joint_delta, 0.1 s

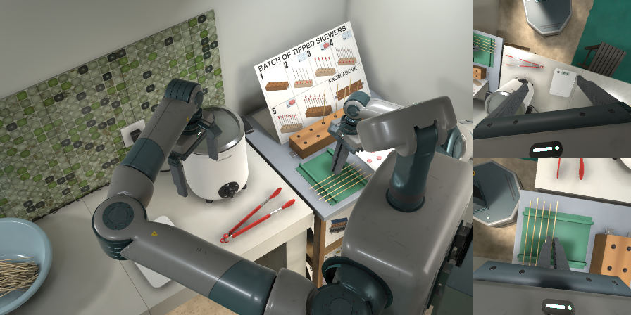R joints -15 50 10 104 64 -85 120, 401 -512 41, 11 24 -96, 90 -43 0, 7. L joints 97 11 -84 92 -83 97 -98, 577 -38 411, 0 0 -100, 0 100 0, 128. Torso joints 813. Base. Camera -92 690 1518, 41 -54 -74, -85 -53 -8

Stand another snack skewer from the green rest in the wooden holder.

R504493490486492510491502 B500500500
